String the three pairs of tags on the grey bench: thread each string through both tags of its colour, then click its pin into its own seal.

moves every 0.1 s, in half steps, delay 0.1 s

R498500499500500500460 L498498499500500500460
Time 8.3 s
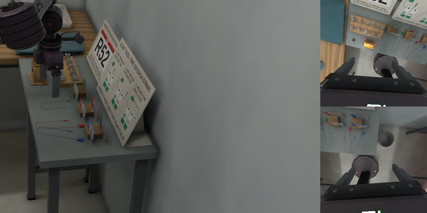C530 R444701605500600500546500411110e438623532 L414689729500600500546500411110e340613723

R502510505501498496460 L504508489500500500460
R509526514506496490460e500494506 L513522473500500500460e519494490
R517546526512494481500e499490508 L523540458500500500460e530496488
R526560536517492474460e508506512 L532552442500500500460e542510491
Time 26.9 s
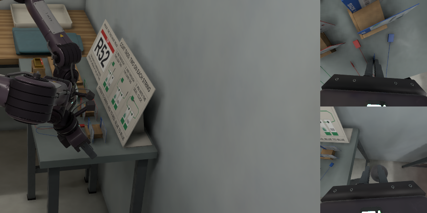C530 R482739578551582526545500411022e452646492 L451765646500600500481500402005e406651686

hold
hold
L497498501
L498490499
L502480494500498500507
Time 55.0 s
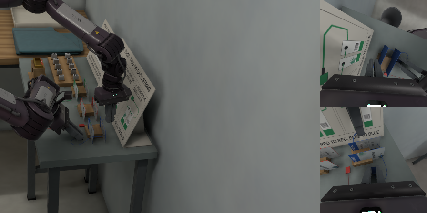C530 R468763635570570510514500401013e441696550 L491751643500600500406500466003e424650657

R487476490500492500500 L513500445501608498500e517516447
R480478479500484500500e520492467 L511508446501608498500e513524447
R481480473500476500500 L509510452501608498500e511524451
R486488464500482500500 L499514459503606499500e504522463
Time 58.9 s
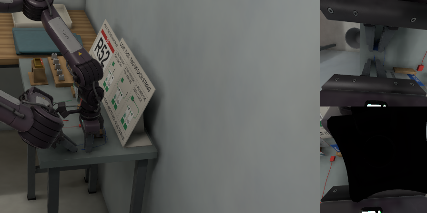C530 R464763617568571521530500404013e450688531 L475765620501600500470500595015e424654657

L498500499500500500497
hold
L498500499500500500497
hold
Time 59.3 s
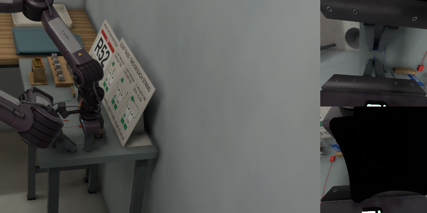C530 R464763617568571521530500404013e450688531 L475765621500600500470500595004e424654657

hold
hold
L494498498
L490496498
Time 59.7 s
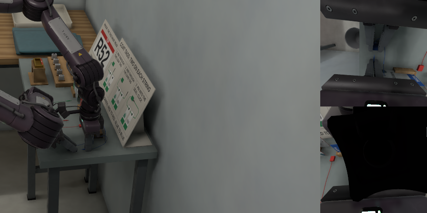C530 R464763617568571521530500404013e450688531 L475765620500600500470500595003e424654657

L490496498
L490498498
L492500499
L494500498
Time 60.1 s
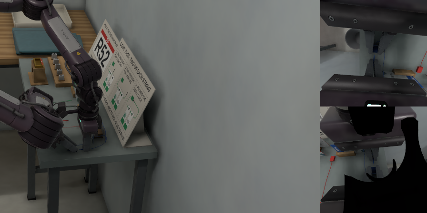C530 R464763617568571521530500404013e450688531 L473765620500600500470500595003e423654658

L496498499
hold
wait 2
L496500499
L494500500
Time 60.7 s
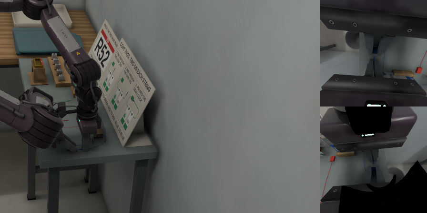C530 R464763617568571521530500404013e450688531 L473765620500600500470500595003e423653658

L492500499
L493498497
L491498496
L490498498
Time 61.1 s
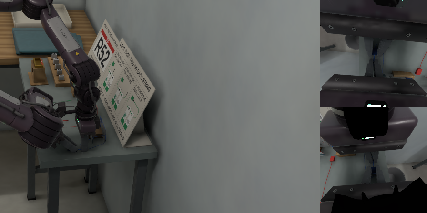C530 R464763617568571521530500404013e450688531 L471765619500600500470500595003e423653659

L488498497
L487498495
L487498495
L485498494
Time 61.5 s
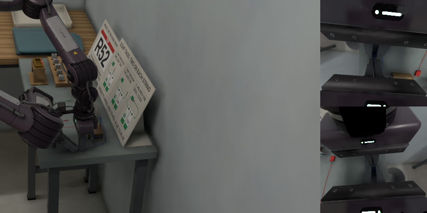C530 R464763617568571521530500405013e450689531 L470765619501600500470500595004e423653660

L487498495
hold
L498500499
L504500500
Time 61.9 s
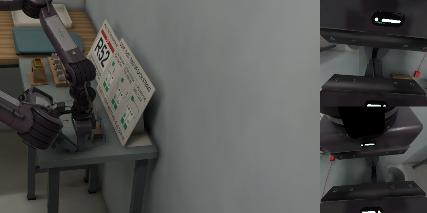C530 R464763617568571521530500405013e450689531 L469765619501600500469500595004e423653660

L510500502
L509498504
L507498503
R496500500500498500500
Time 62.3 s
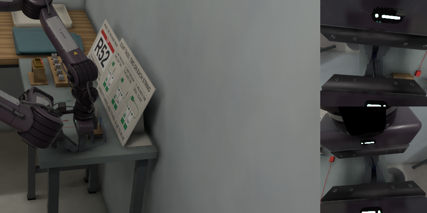C530 R465763617568570520529500404013e450688531 L470765619500600500470500595004e423653659

hold
hold
L497498501
R494500500500500500515 L494498500501500498508
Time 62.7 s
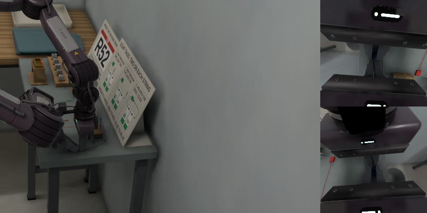C530 R465763617568570521530500405013e450688532 L470765619500600500470500595003e423653659

R494500500500500500508
hold
L496498499
hold
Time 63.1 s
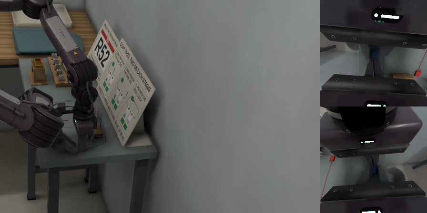C530 R464764617568570521530500405028e450688532 L469765619500600500470500595011e423653660

hold
hold
hold
R496496499 L498496499
R486482497 L500476500
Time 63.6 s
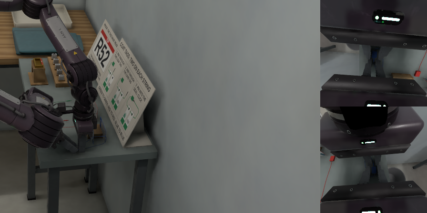C530 R465764617568570521530500405021e450688531 L469765619500600500470500595011e423653660

R476466490 L504452501e500466504
R478456480499498502500 L506432502
R488454470 L504424501500496500500
R509462456499496504500e499498450 L505438504500472500500
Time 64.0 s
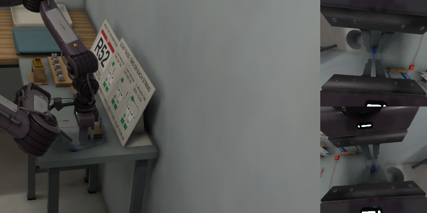C530 R461756614567571522531500405021e447694524 L471754619501600500469500595011e422644662

R526470446497494507500e515474441 L504462506500444500500
R536472441497492507500 L503482508500426500500
R537474439495492507500 L503492510499416502500
R536474441495492507500 L501492509497412501500
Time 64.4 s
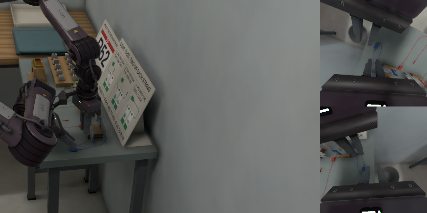C530 R467749602562575524536500407021e449686509 L472746621501600500431500572011e420646665

R535474441497492507500e504446431 L501492509500410500500
R535472441498494506500e498448430 L501492509500410500500
R535474441497494507500e491454432 L500494506500412500500e499504502
R536476443497492507500 L502494512500412500500e501494498
